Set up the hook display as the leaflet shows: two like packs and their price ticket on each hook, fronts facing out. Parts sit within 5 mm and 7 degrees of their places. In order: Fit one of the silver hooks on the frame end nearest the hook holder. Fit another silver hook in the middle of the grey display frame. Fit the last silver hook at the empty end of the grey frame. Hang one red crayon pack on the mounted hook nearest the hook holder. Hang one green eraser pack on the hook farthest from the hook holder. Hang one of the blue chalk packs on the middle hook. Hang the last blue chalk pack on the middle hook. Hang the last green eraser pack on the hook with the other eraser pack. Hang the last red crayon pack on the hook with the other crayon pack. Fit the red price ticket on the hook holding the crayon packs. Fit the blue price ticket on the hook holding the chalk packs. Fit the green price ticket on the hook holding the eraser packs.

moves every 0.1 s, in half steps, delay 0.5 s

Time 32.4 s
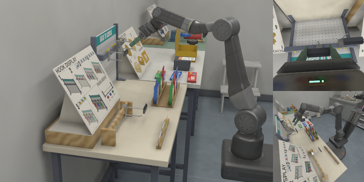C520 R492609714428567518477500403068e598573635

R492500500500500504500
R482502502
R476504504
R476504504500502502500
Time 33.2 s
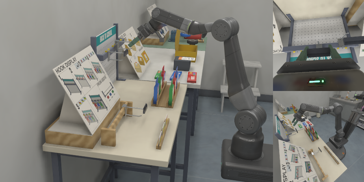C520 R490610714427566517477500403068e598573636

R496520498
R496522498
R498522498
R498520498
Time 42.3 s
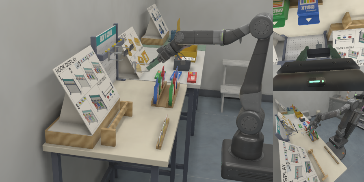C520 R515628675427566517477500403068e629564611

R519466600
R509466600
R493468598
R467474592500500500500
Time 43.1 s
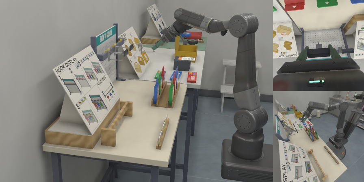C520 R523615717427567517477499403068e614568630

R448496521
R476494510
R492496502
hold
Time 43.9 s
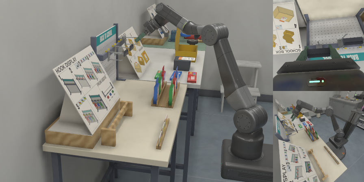C520 R500610744428567516477499403068e591583656

R492498496502500506500
R486500498502500506500
R480502502
R478504502
R482504502
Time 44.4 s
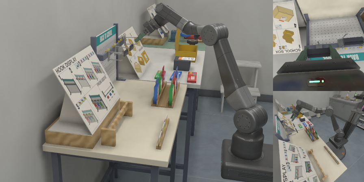C520 R499610744428567517477499403068e591583656

R490502500
R496508500
R498514498
R498520498
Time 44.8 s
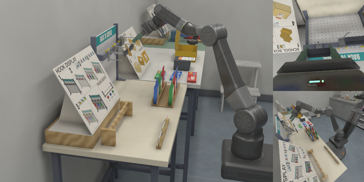C520 R495611745426565517477500403068e590584656

R498520496
R498520496
R500516496500500500500
R500512496
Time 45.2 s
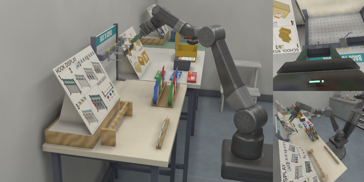C520 R494612745426565518477500403068e588585657

R502506496
hold
hold
hold
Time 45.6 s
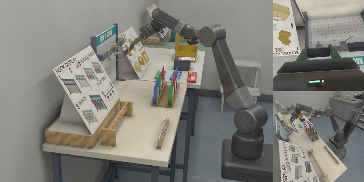C520 R494616745426564518477500403068e589585657

R500500498500500500512
hold
hold
hold
hold
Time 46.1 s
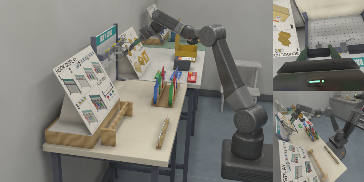C520 R494618745425564518476500403068e589584656

hold
R512494494
R532490490
R556484485492506502500
R578478479478520504500
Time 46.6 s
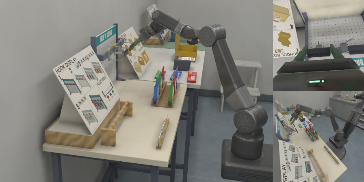C520 R493618745425564518477500403080e589584656

R588484469460536509500
R591498459440552515500
R585512449426560517500
R577524443424564519500
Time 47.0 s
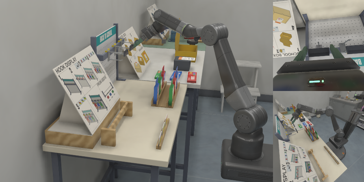C520 R498617744425564518476499403080e591583655

R573532439424564521500
R573534437422564521500
R573534437420564521500
R571534439422562521500
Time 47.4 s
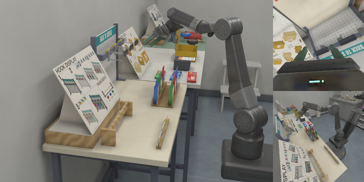C520 R517616737425564518450463422080e604574645

R571536439422560519500
R571536439420560519500
R569536439420560521500
R569540439420560521500
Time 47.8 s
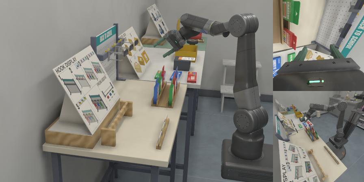C520 R530622725423561518436427477080e616568632

R563550445420560521500
R555564453418560519500
R541578463426552517500
R526588476442540513500
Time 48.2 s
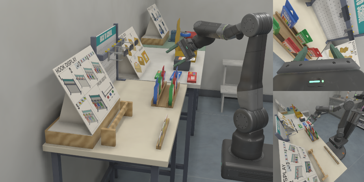C520 R548631710422559519461429559080e626565619

R514582488462526509500
R506562494484512504500
R502538498
R500518498
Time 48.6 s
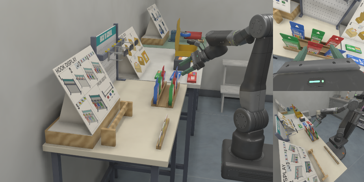C520 R561643699420557519506476597080e632564609

hold
hold
hold
hold
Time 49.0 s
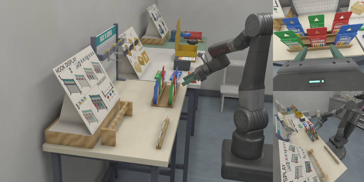C520 R563659696420557519523500597080e629565615

hold
R498498498
hold
R500500498
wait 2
R484506502
R470514506
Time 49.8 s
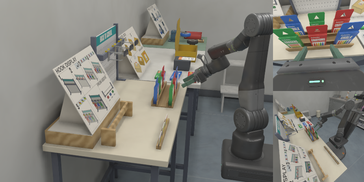C520 R563660696420557519523500597080e629565616

R458522507498500500500
R456522507
R462518507
R470514506500500500493
R482508502
R492504500
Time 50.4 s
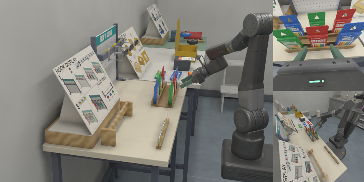C520 R560662697420557519523500597080e627565619

hold
R500498500500500500493
hold
R500498498500500500493
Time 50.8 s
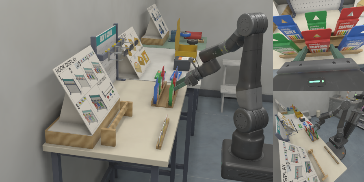C520 R552666699420557519523501597080e623566625

hold
R502500498502500500493
R502500498502500500504
R500498500
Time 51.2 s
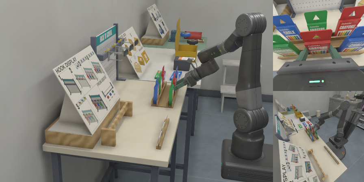C520 R551667699420557519523501597069e623566626

hold
R500496498
R500476498
R500450498
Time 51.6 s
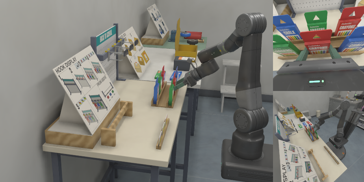C520 R551667699420557519523500597069e623566626

R500424498
R500406498
R498396498
R494396498
